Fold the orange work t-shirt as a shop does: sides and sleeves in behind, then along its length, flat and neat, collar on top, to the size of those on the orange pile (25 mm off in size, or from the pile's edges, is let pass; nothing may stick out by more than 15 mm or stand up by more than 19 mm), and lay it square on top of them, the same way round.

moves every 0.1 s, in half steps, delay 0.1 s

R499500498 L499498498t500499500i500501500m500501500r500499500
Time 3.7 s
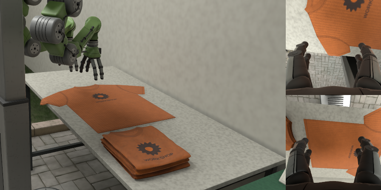C519 R443629683500600500437500578126t518426647i518574647m482574647r482426647e421587613 L399641754500600500563500422126t518574647i518426647m482426647r482574647e360601692

R500500497t500506500i500494500m500494500r500506500 Lt500494500i500506500m500506500r500494500
R502500496500498500500t500512500i500489500m500489500r500511500 L500500500500504500500t500488500i500512500m500512500r500488500
R505500493500494500500i500489500m500489500r500511500 L500500503500508500500t500488500i500512500m500512500r500488500
R506502492500490500500t500509499i500489499m500489499r500511499e499510498 L499502506500512500500t500491500i500511500m500511500r500489500e501494502
R511504488500486500500t500506500i500489500m500489500r500511500e499512498 L499504508500516500500t500494500i500511500m500511500r500489500
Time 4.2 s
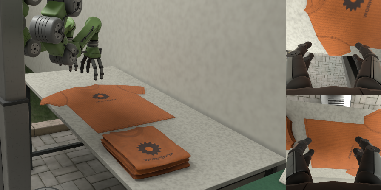C519 R444629683500600500435500576109t518438647i518563647m482563647r482437647e421588612 L399641755500600500560500420108t518562647i518438647m482438647r482562647e360601693

R515506487500482500500t500506500i500489500m500489500r500511500e497514497 L496504511500520500500t500495500i500511500m500511500r500489500e504494505
R519510485500478500500t500506500i500488500m500488500r500512500e496510493 L499506514500524500500t500495500i500511500m500511500r500489500e504496507
R523514481502474499500t500506500i500489500m500489500r500511500e497502497 L498510517500530500500t500494500i500511500m500511500r500489500e505506509
R525520477500470500500t500507500i500489500m500489500r500511500e493504488 L498516520502534499500t500493500i500511500m500511500r500489500e504506507
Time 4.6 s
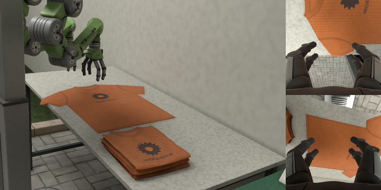C519 R448631680500600500425500566088t518445647i518549647m482549647r482451647e420590611 L399643758500600500547500412089t518555647i518451647m482451647r482549647e361601695

R527524476500468500500t500508500i500489500m500489500r500511500 L496518521502536499500t500492500i500511500m500511500r500489500
R527528476500468500500t500509500i500495500m500495500r500505500 L496518521500538500500t500491500i500505500m500505500r500495500
R527532476499466498500t500509500i500495500m500495500r500505500 L496522521500538500500t500491500i500504500m500504500r500495500
R528532477500466497500t500509500 L498524523503538500500t500491500i500502500m500502500r500498500
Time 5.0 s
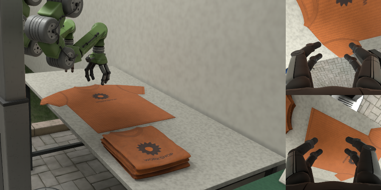C519 R454636675499600500412499547068t518455647i518539647m482539647r482461647e419591609 L398647762500600499521499402069t518545647i518461647m482461647r482539647e363602697

R528534474502468499500t500501500i500492499m500492499r500508499 L499526521503538500500t500499499i500507499m500507499r500493499
R528536474500468500500t500510498i500480496m500480496r500520496 L498526520500538500500t500490498i500520496m500520496r500481496
R528540474499466498500t500501500i500499500m500499500r500501500 L496528521500538500500t500499500i500501500m500501500r500499500
R528540477500466497500t500503500i500505501m500505501r500494501 L496530521500538500500t500497501i500495501m500495501r500505501
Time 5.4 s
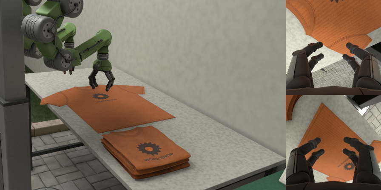C519 R460644671499600500403499524048t518463646i518527645m482527645r482473645e417593608 L398653767500600500494500400049t518537646i518472645m482472645r482528645e364606701

R527542476502468499500i500511502m500511502r500489502 L498530523502538499500t500501501
R527544476500468500500 L498532523502538499500
R528546474500466500500 L496534521500538500500
R529546476500466497500 L498534520500538500500
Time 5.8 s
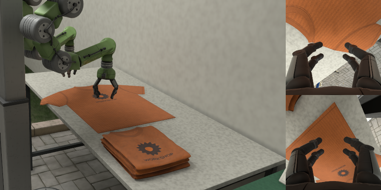C519 R466653666499600500400499500057t518463646i518536647m482536647r482464647e415595608 L398660772500600500466500406058t518537647i518463647m482463647r482537647e365608704

R529548476500468497500 L498534520502538499500
R527550476500468500500 L496536521503538500500
R528552474500468500500 L496538521503538500500
R527550476500468497500 L498538520500538500500
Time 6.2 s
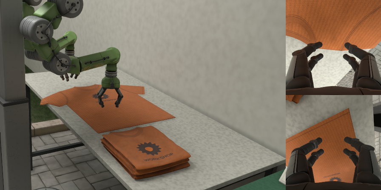C519 R472664661499600500403499476057t518463646i518536647m482536647r482464647e415597610 L397668777500600500442500419058t518537647i518463647m482463647r482537647e366610707

R525550477500470497500 L498536520500536500500
R522544479502472499500 L498532517502532499500
R519540482500476500500 L499530514502526499500
R516532485499482498500 L498524510500522500500
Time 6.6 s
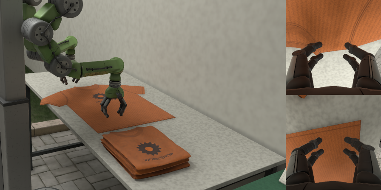C519 R477674657499600500411500455057t518463646i518537647m482536647r482464647e416600612 L397675781500600500424500436058t518537647i518463647m482463647r482537647e368611710

R514524489500486497500 L496518508500518500500
R508518491502490499500 L498512507503512500500
R505512493500492500500 L500506503503508500500
L500502500
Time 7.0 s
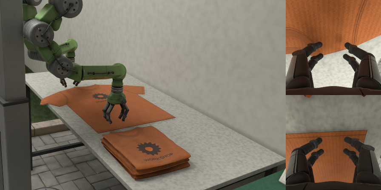C519 R480679655500600500415500447057t518463646i518537647m482537647r482464647e417601613 L397679783500600500417500445058t518537647i518463647m482463647r482537647e368612712

hold
hold
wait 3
L499498496
R499498496
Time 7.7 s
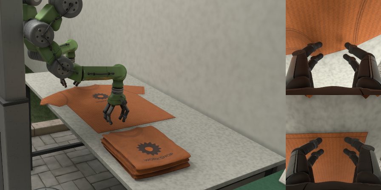C519 R480679655500600500416500446057t518463646i518537647m482537647r482464647e417601613 L397680783500600500416500446058t518537647i518463647m482463647r482537647e368612712

Le500508503
R499500498
hold
hold
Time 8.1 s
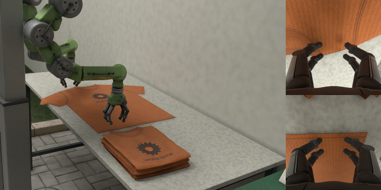C519 R480679654500600500416500446057t518463646i518537647m482537647r482464647e417601613 L397679783500600500416500446058t518537647i518463647m482463647r482537647e368612711

R499502498 L499502498
R499506498 L500506497
R499510498 L501510494
R499514498 L501514494
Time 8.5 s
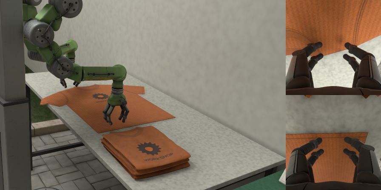C519 R480681654500600500416500446057t518463646i518537647m482537647r482464647e417601613 L397680783500600500416500446058t518537647i518463647m482463647r482537647e368612711

R499516498 L501516494
R499516498 L502516496
R499518498 L503516495
R500516500 L503514495
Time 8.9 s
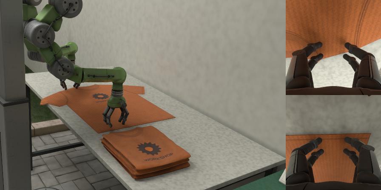C519 R480684654500600500416500446057t518463646i518537647m482537647r482464647e418603613 L397684782500600500416500446058t518537647i518463647m482463647r482537647e368613711

R500512500 L502510496
R499506498 L499506496
hold
R499500498
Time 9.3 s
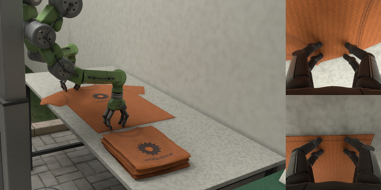C519 R480686655500600500416500446057t518463646i518537647m482536647r482463647e418603613 L398686781500600500416500446058t518537647i518463647m482463647r482537647e368613711

R499500498
hold
L500500500
R499502498 L500502500
L499502498
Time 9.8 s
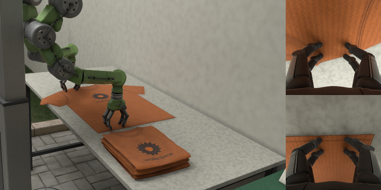C519 R480687655500600500416500446057t518463646i518536647m482536647r482463647e418603613 L398687782500600500416500446058t518537647i518463647m482463647r482537647e368613711

R499504498 L500502497
L500504497
R499504498
hold
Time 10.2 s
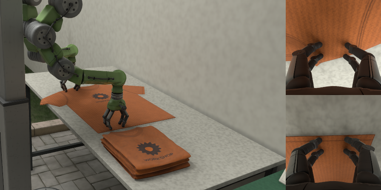C519 R480687655500600500416500446057t518463646i518537647m482537647r482463647e419603613 L398687781500600501416500445058t518537647i518463647m482463647r482537647e368613711

Ri500501500m500501500r500499500
L499502498
hold
Rt500503500i500497500m500497500r500503500 Lt500497500i500503500m500503500r500496500
Rt500505500i500495500m500495500r500505500 Lt500495500i500505500m500505500r500495500
Lt500495500
Rt500505500i500495500m500495500r500505500 Lt500495500i500505500m500505500r500495500
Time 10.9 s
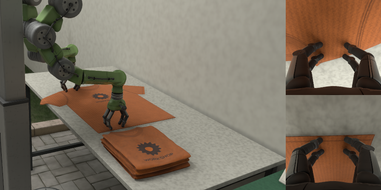C519 R480687655500600500416500446051t518467647i518534646m482534647r482466647e419603614 L398687782500600501416500446051t518533647i518466647m482466647r482534647e368613711

Rt500505500i500495500m500495500r500505500 Lt500495500i500505500m500505500r500495500
Rt500505500i500495500m500495500r500505500 Lt500494500i500505500m500505500r500495500
Rt500505500i500495500m500495500r500505500 Lt500494500i500505500m500505500r500494500
Rt500505500i500495500m500495500r500505500 Lt500494500i500505500m500505500r500494500
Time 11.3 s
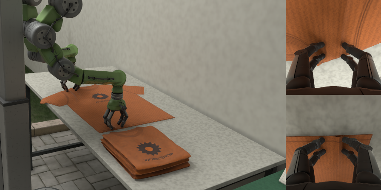C519 R480687655500600500416500446041t518472647i518529646m482530647r482471647e419603613 L398687782500600500416500446041t518527647i518470647m482470647r482528647e368613711

Rt500505500i500495500m500495500r500505500 Lt500494500i500505500m500505500r500494500
Rt500505500i500495500m500495500r500505500 Lt500494500i500505500m500506500r500494500
Rt500505500i500496500m500495500r500505500 Lt500494500i500505500m500505500r500494500
Rt500505500i500496500m500495500r500505500 Lt500494500i500505500m500505500r500494500
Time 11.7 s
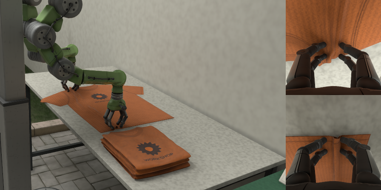C519 R480687655500600500416500446031t518478647i518524646m482525646r482476646e419603613 L398687782500600500416500446030t518521647i518475647m482476647r482522647e368613711

Rt500505500i500496500m500495500r500505500 Lt500494500i500505500m500506500r500494500
Rt500505500i500496500m500495500r500505500 Lt500494500i500505500r500494500
Rt500505500i500496500m500495500r500505500 Lt500494500i500505500m500506500r500494500
Rt500505500i500496500m500495500r500505500 Lt500494500i500505500m500506500r500494500
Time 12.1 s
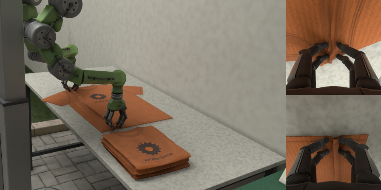C519 R480687655500600500416500446021t518483647i518520646m482520646r482481646e419603613 L398687782500600500416500446018t518514647i518480647m482481647r482515647e368613711

Rt500505500i500496500m500495500r500505500 Lt500494500i500506500m500506500r500494500
Rt500505500i500496500m500495500r500505500 L497504497t500494500i500506500m500506500r500494500
Rt500505500i500496500m500495500r500505500 Lt500494500i500506500m500506500r500494500
Rt500505500i500496501m500495500r500505500 Lt500494499i500506499m500507499r500494499
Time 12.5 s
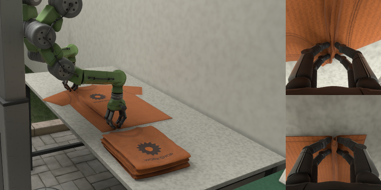C519 R480687655500600500416500446011t518489647i518516646m482514646r482487646e418603613 L398687782500600501416500446009t518508648i518484647m482485648r482509647e368613711

Rt500505500i500496501m500495500r500505500 Lt500493499i500507499m500508499r500493499
Rt500505500i500496500m500495500r500505500 Lt500498499i500507499m500508499r500493499
R497504497t500505500i500495500m500495500r500505500 Li500502499m500503499
Rt500506500i500494500m500495500r500505500 Lt500492496i500510496m500511495r500490495
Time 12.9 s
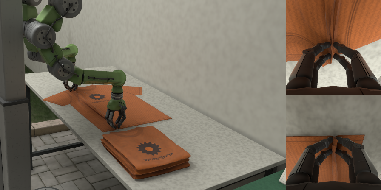C519 R480687655500600500416500446004t518493647i518513647m482511647r482491647e418603613 L398687782500600501416501446006t519507648i518486648m482487648r482507648e368613711

Rt500506500m500494500r500506500 Lt500481491i500523488m500525487r500477486
Rt500501499i500498499m500493499r500507499 Lt500473485i500535480m500537478r500466477
Rm500497499r500508499 Lt500472483i500538477m500539475r500463474
Rt500510496i500488495m500488495r500511495
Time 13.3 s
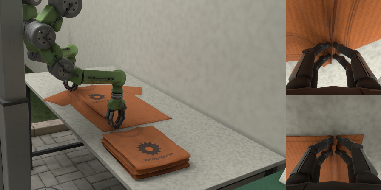C519 R480686655500600500416500446004t518494648i518513648m482510648r482492648e418603613 L398687782500600501416500446003t519505647i518486647m482488647r482506647e368613711

Rt500520490i500474487m500475486r500525486 Lm500538476
Rt500528484i500463478m500463476r500535475
Rt500528482i500460475m500460473r500537473
hold
Rm500461474r500537474
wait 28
R499502498 L499500498
R499498498 L499494498
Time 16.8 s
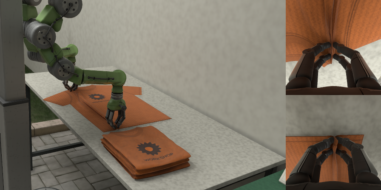C519 R480687655500600500416500446001t518496647i518513647m482510648r482494647e418603613 L398687782500600500416500446003t519505647i518486647m482488647r482506647e368613711

R500488497 L499486498
R502478499 L502476499
R504466499 L504466502
R506460501 L504458505
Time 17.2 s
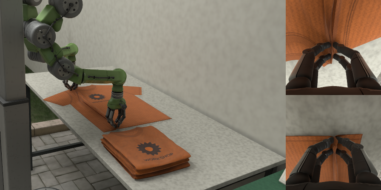C519 R480684655500600500416500446001t518496647i518513647m482510648r482494647e418602613 L398683782500600500416500446003t519505647i518486647m482488647r482506647e368613711

R509452505 L508452506
R514448507502500499500 L512448508
R519446510 L517446512500500497500
R523446512502500499500 L521444514502500496500
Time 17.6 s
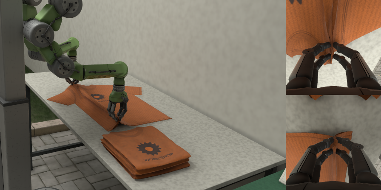C519 R483673656501600501416501446001t518496647i518513647m482510648r482494647e419600614 L400673783500600500416500446003t519505647i518486647m482488647r482506647e369611713

R527446517502500496500 L527444517502500496500
R530448517503500495500 L528446518502500496500
R531450519503500495500 L529448520503500495500
R534450519503500495500 L532450520503500495500
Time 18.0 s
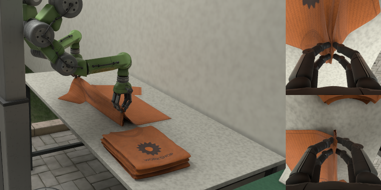C519 R489662660504600502416504446001t518496647i518513647m482510648r482494647e423598616 L406662787503600502416504446003t519505647i518486647m482488647r482506647e372608717

R534452519503500495500 L533452522503500495500
R534454519503500495500 L533454522503500495500
R534454519503500495500 L532456520503500495500
R532456520503500495500 L535454521503500495500
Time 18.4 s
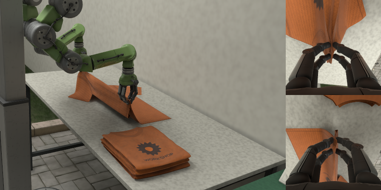C519 R496652664507600505416509446001t518496647i518513647m482510648r482494647e428595620 L414652792507600505416508446003t519504647i518486647m482488647r482506647e375604722

R535456521 L534456519503500495500r500464475
R535458521503500495500 L535456521503500495500
R536460522503500495500 L535458523503500495500
R536460522503500495500 L536458522503500495500
